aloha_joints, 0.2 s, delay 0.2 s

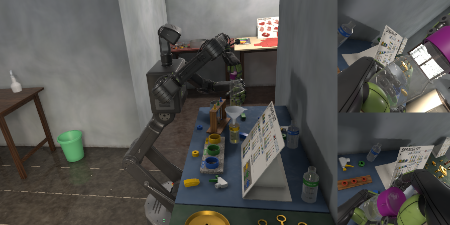R joints 126 -13 -95 78 104 -114 139, 389 90 1130, 0 1 -100, 57 -82 -1, 48, tips 15 15 124, 24 78 125, 6 77 125, -10 43 55, -22 42 51. L joints 28 40 -33 104 129 -60 18, 373 50 1021, -64 -76 -2, -76 64 2, 26, tips 14 -13 123, 21 -61 127, 5 -47 124, -12 -55 121, -29 -72 109. Torso joints 404. Base. Camera 392 -1496 1642, -23 88 -41, 97 20 -11
[0.497, 0.707, -0.572, 1.815, 2.250, -1.041, 0.312, 0.27, 0.014, -0.013, 0.123, 0.021, -0.061, 0.127, 0.005, -0.047, 0.124, -0.012, -0.055, 0.121, -0.029, -0.072, 0.109, 2.196, -0.224, -1.662, 1.368, 1.810, -1.988, 2.432, 0.50, 0.015, 0.015, 0.124, 0.024, 0.078, 0.125, 0.006, 0.077, 0.125, -0.010, 0.043, 0.055, -0.022, 0.042, 0.051, 0.404, 0.000, 0.000, 0.000]

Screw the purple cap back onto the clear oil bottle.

[0.511, 0.713, -0.584, 1.822, 2.236, -1.039, 0.331, 0.12, 0.020, -0.048, 0.117, 0.019, -0.029, 0.114, 0.005, -0.044, 0.123, -0.013, -0.052, 0.120, -0.029, -0.070, 0.109, 2.196, -0.225, -1.662, 1.365, 1.810, -1.989, 2.431, 0.34, 0.020, 0.056, 0.110, 0.022, 0.055, 0.120, 0.006, 0.054, 0.118, -0.010, 0.044, 0.055, -0.021, 0.042, 0.051, 0.405, 0.000, 0.000, 0.000]
